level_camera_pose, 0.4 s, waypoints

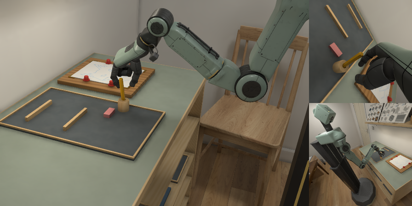R -51 518 1155, 16 94 29, -98 11 17, 4, tips 21 54 147, 27 100 150, 8 52 89, -13 48 79. Camera 616, 3 46 89, 100 -6 0
R487629539516594529402511517004t500500500i500500500m500500500r500500500

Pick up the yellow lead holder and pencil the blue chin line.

R487636531516594529402512514004
